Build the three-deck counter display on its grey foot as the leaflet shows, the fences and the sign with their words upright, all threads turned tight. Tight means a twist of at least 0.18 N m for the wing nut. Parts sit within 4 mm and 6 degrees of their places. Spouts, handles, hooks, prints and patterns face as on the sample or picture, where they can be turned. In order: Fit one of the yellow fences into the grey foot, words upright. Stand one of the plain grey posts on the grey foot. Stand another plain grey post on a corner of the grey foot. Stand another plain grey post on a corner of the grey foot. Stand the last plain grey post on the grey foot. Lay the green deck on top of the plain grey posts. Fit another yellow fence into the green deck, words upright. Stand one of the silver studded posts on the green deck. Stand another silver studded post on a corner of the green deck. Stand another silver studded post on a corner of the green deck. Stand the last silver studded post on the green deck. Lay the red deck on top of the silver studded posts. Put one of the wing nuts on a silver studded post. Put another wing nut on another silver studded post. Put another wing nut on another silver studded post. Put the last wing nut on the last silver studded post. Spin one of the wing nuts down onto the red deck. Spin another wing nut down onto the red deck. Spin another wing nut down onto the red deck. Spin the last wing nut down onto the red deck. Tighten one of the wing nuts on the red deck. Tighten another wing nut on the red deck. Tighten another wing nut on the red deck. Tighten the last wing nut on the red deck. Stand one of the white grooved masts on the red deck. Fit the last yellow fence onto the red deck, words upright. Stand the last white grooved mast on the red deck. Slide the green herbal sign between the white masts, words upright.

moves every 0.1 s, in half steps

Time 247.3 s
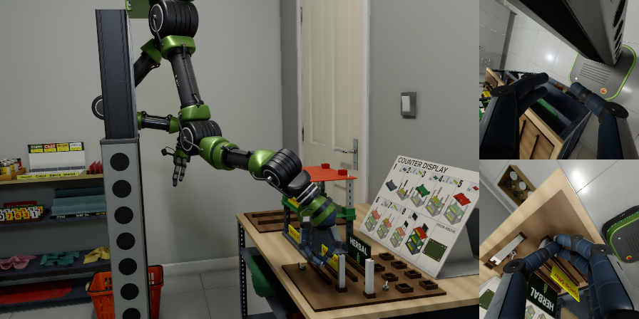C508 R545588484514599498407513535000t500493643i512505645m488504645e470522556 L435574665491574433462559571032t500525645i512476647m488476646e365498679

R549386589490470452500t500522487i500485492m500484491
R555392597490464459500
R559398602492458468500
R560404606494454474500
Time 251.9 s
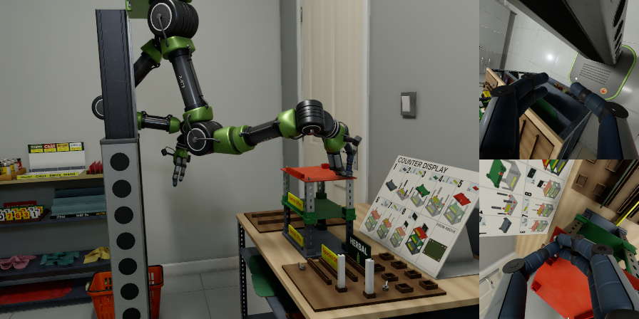C508 R578551550535589529432546442000t500492643i512507645m488505645e473524567 L435574665491574433462560571032t500525645i512476647m488476646e365498679

Rt500490502i500510502m500512502
Rt500490503i500508502
Rt500492502m500505501
R500500500t500498500i500504501m500504501
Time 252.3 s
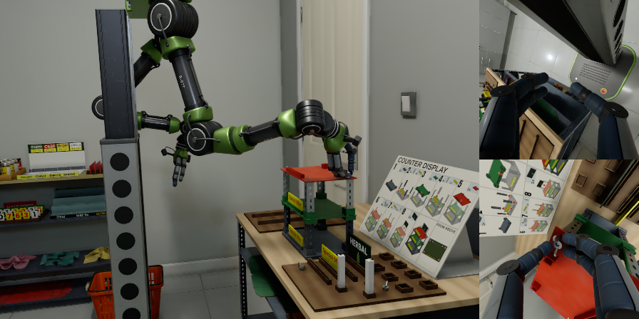C508 R578551550535589528432545442015t500481646i512513646m488513646e473524567 L435574665491574433462560571032t500525645i512476647m488476646e365498679

R500496500t500501500m500505502
R500480500i500504502
R498462501t500502500i500504502
R498450501i500501501
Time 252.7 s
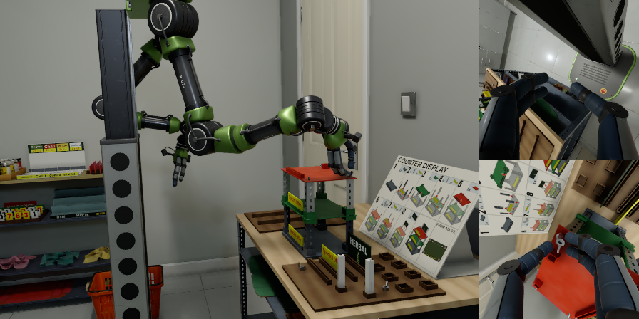C508 R578548550535589528432545442018t500483646i512517647m488517647e473524566 L435574665491574433462560571032t500525645i512476647m488476646e365498679

R498450501i500499500m500499500
R498464501i500498499m500498499
hold
hold
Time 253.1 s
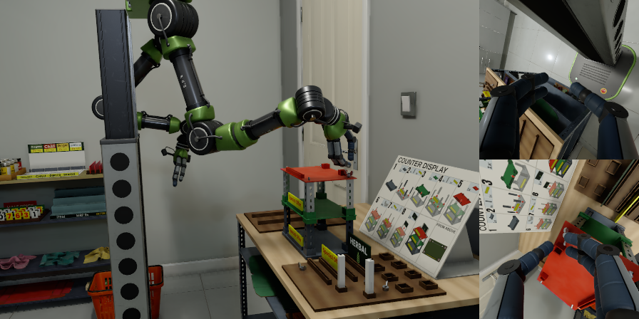C508 R578542550535589528432545442016t500483646i512516647m488516647e475523566 L435574665491574433462560571032t500525645i512476647m488476646e365498679

hold
hold
B500498500
B500493500
B500485500
